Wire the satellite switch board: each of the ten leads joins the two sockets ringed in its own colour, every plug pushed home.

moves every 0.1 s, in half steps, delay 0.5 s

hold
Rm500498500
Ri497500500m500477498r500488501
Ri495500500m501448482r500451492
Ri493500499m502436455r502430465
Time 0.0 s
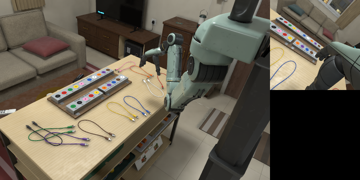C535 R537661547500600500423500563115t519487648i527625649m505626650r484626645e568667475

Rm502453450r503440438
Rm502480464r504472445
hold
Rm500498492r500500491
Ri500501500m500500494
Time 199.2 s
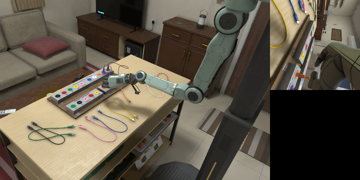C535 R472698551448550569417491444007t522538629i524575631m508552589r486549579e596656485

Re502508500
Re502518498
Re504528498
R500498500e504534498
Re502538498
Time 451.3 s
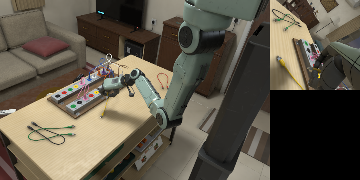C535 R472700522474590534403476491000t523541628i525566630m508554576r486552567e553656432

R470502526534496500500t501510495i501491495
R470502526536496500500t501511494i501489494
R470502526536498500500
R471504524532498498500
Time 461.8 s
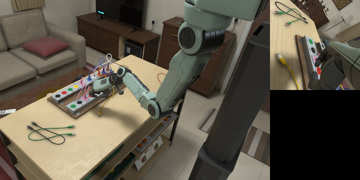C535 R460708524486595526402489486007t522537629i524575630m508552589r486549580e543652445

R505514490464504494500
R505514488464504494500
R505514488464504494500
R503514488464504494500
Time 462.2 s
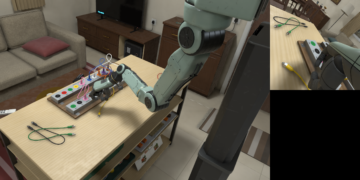C535 R461711520490599499401490493007t522537629i524575630m508552589r486549580e540649454

R503510490472504496500
R502506494480504497500
R502504496
R502500498498500500500
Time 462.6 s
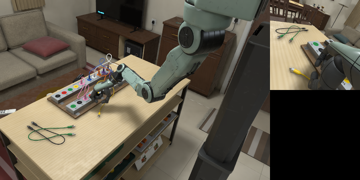C535 R463714516494595468400494499007t522537629i524575630m508552589r486549580e535641467

hold
hold
R499514484
R500528468
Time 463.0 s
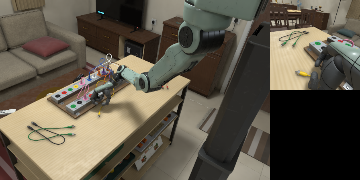C535 R463716513496587451400496503007t522537629i524575630m508552589r486549580e532636474

R500534458
R500534458
R502530470
R501526486
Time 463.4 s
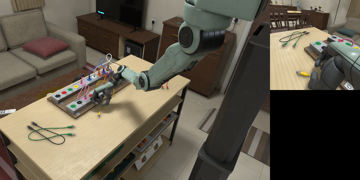C535 R464716513496587450400496503007t522537629i524575630m508552589r486549580e532636475

R500522494
R500520498
R500514498500500498500
Rt498501501i500498500
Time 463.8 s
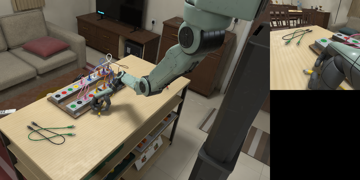C535 R464723505496587450400497503007t522537629i524575630m508552589r486549580e533640469

Rt498504501i501495500
R500510496
Ri501496500
Ri500496500
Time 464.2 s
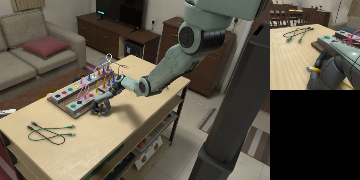C535 R464727503495587450400496503007t524537628i524575630m508552589r486549580e532639470

Ri500496501
Rt497502501i499501500
Rt498502499i500497498m500500499r500500499
Rt498506497i501493496m500500497r500500496
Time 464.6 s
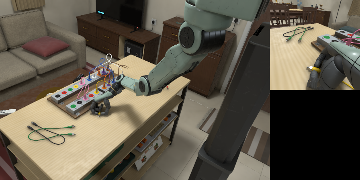C535 R464727503496587450400497503003t525539628i525571630m508552589r486549580e532639470

Rt499510496i502489495m500500496
Rm500500496r500500496
R498500498m500500496r500500497
R498492498m500500496r500500497
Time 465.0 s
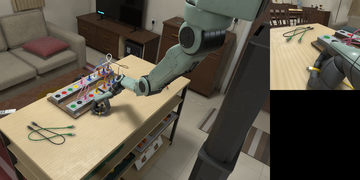C535 R464727503496587450400497503001t525540628i525568631m508552589r486549580e532639470

R498484498m500500496r500501497
R500476500t500506497i501494497m500500496r500501497
R502472498t500503499i501497499m500500496r500501497
R502472498m500500497r500501497
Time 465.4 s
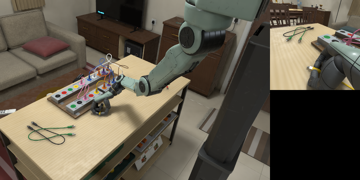C535 R464728503496587450400497503000t525541627i525566629m508552585r486549576e532639470

R500482500m500501497r500501497
Rt500505498i501495498r500501498
hold
hold
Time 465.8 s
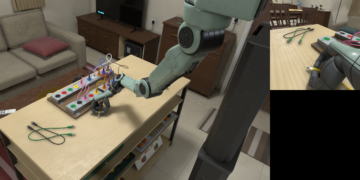C535 R463724503496587450400497503000t523542628i525567630m508552580r486550572e533641467

R496482500502500498500
R492460500506502496500
R488444499510502495500t500506498m500501500r500501499
R486434497514502495500t500507497i500494497
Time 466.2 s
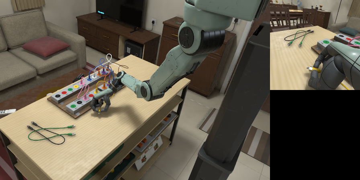C535 R464721503496587450400497503000t523541628i525567630m508553576r486551568e535643465

R484426497516504493500t501509496i501492496
R482420497516504493500t501510495i501491495
R480414499518506493500t501511495i502490495
R478408501523508491500t501511495
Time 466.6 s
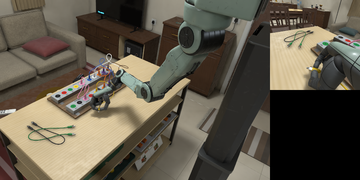C535 R463716503497588452400499503000t523541628i525567630m508553576r486551568e535644462

R474402501525508489500t501512495i502490495
R468402506525508489500
R461406514527510489500
R453412521527510489500
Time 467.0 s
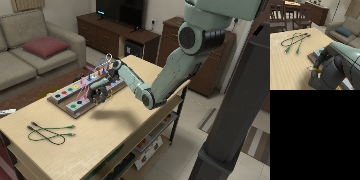C535 R460700503500593464400503506000t523542628i525566630m508554576r486552567e537648455

R446416527527510491500
R440422533526510493500
R438432537527510491500t501508496i501492496m500500499
R433440544527512491500t501505498i501495498
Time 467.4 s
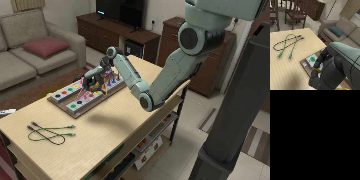C535 R454679505505598482401508514000t523542629i525566631m508554576r486552567e533648452

R433448554529512492500t501506497i501494497
R436460564531512492500t501508496i501493496
R438472573531512492500t501509496i502491495
R441486579531512492500t501510495
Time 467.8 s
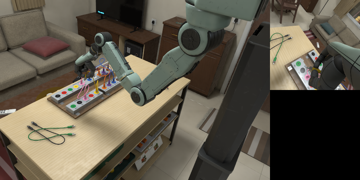C535 R443661511511599501404511524000t523542629i525566631m508554576r486552567e521642456

R447498583531512492500t501511495i502489494
R455508584529510492500t501511494i502489493
R461514582526508493500
R470514568522506495500
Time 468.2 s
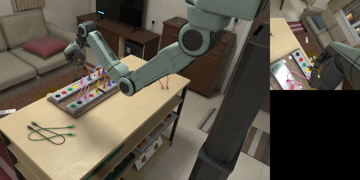C535 R429649524519596520407511535000t524542629i525567631m508554575r486552567e507632461

R477512551518502497500
R486508529512500499500
hold
Rt501510496i501490494
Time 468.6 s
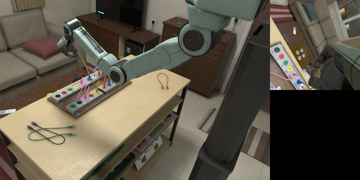C535 R417647543529588537412510546000t524542629i525566631m508554575r486552567e495620465

Rt500506497i500493496
Rt500505498i500494497
hold
hold
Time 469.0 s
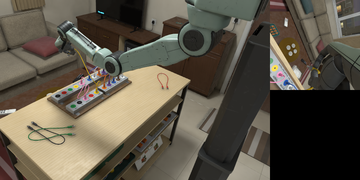C535 R412649554534582546414507551000t524543628i526567631m508554575r486552567e490612468

R500502502
hold
hold
hold
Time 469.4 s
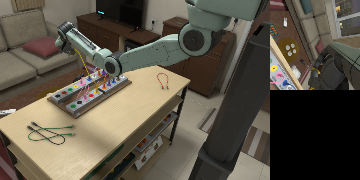C535 R412649555533582547414506550000t524542629i525566631m508554575r486552567e491613468

hold
R502498500
hold
Re500508500
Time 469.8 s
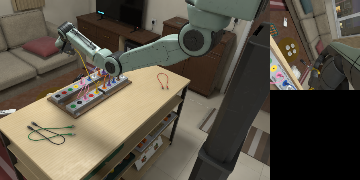C535 R412650555533582547414506550000t524542629i525566631m508554575r486552567e491613468

hold
Re498512500
R498496500e496514502
Re496518502
Re496516502
Re496518502
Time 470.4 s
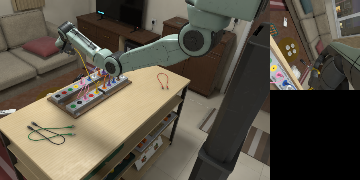C535 R413650555533582547414506550000t524542629i525566631m508554575r486552567e491614468

Re496520502
Re496520504
Re494520504
Re494522504
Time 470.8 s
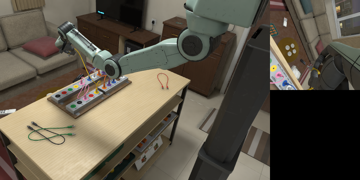C535 R412649555533582547414506550000t524542629i525566631m508554575r486552567e490617468

Re494524504
Re492524506
Re492524506
Re492524506
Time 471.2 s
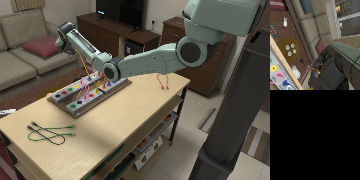C535 R412650555533582547414506550000t524542629i525566631m508554575r486552567e489621469

Re492524506
Re492524506
R500498500e492522506
Re492520506
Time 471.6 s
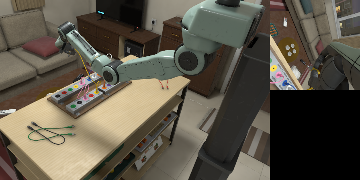C535 R412650555533582547414506550000t524542629i525566631m508554575r486552567e488627470

Re492520506
Re492520506
Re492520506
Re492520506
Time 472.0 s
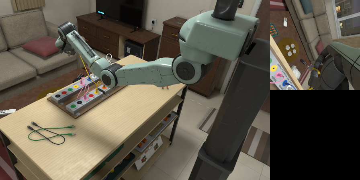C535 R412650555533582547414506550000t524542629i525566631m508554575r486552567e486632471

Re492518506
Re492518506
Re492516506
Re492516506
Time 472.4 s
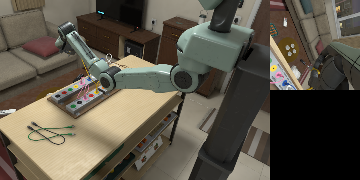C535 R412649555533582547414506550000t524542629i525566631m508554575r486552567e484637472

Re492516506
Re492516506
Re492516506
R500500500e492514506
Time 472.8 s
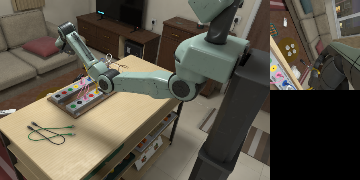C535 R412649555533582547414506550000t524542629i525566631m508554575r486552567e482641474

Re492514506
Re494512504
Re494510504
Re496510502
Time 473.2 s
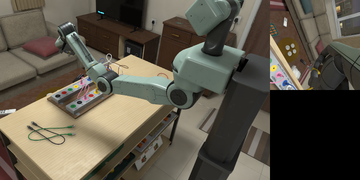C535 R412649555533582547414506550000t524542629i525566631m508554575r486552567e480645475

Re496508502
Re496506502
Re496506500
R500500500e498506502
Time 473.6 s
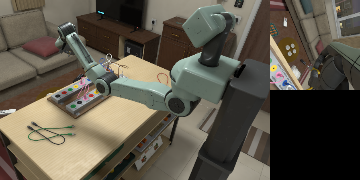C535 R412650555533582547414506550000t524542629i525566631m508554575r486552567e479648476

Re498506500
hold
R500500500e498504500
hold
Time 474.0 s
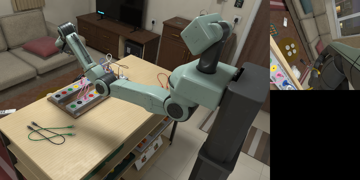C535 R412650555533582547414506550000t524542629i525566631m508554575r486552567e478649477

hold
hold
hold
hold
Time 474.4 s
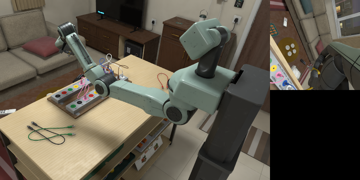C535 R412649555533582547414506550000t524542629i525566631m508554575r486552567e477650477

R491508514506502500500
R484514527512504499500
R485524523514504497500t501506497
R489532513516506495500t501507497i501493496m500500501
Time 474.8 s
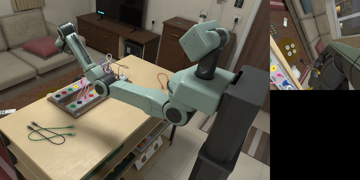C535 R412650555533582547414506550000t524542629i525566631m508554575r486552567e477651477

R494548502516508493500t501508496i501492495
R498558494519510491500t501505498i501495497
R499566490521510489500
R499570490521510491500t500506497
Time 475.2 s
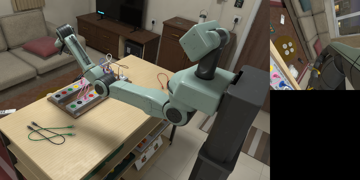C535 R410652559535579551415504552000t524542629i525566631m508554575r486552567e477650477

R499572490521510491500t500507497i501493496
R500572492521510491500t500508496
R499572490521508491500t500507497
R499572490521506491500t501505498i501495497m500500499
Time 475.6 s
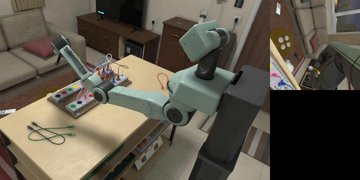C535 R410662559543570558419502558000t525542629i525566631m508554576r486552567e476658472

R501572490521506491500
R501570490520506493500
R500560492518504495500t500506497i501494497
R498546492514502495500t500508496i501493496
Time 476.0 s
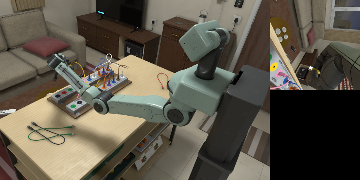C535 R410677558552557564423498564000t524542629i525566631m508554576r486552567e476669466

R500526494t501509496i502492495m500500501
R500508500t501510496i502491495
Rt501509496i502492495
Rt500505498i500495497m500500499
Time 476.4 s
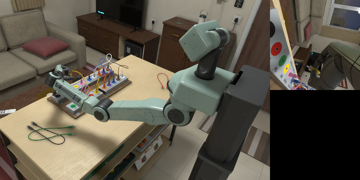C535 R410692556558544569426492567000t525542629i525566631m508554575r486552567e477677460

R500498500
hold
R500498498i501495497
hold
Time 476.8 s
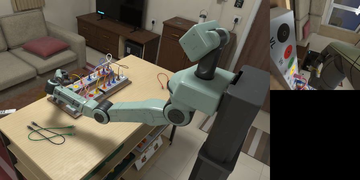C535 R410697555559539571426490567000t525542629i525566631m508554576r486552567e478679458

R500498500
hold
hold
hold
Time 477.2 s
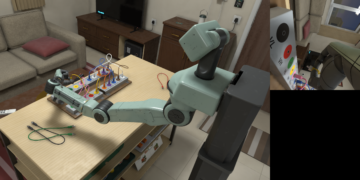C535 R410697555559540571426490567000t524542629i525566631m508554575r486552567e478679459

R506516504494496492500
R509532513487492483500
R515536521485490479500
R519530523485492479500t500506497i501494497m500500501
R521522523491496487500t500505497i501495497
R519514521i501494497
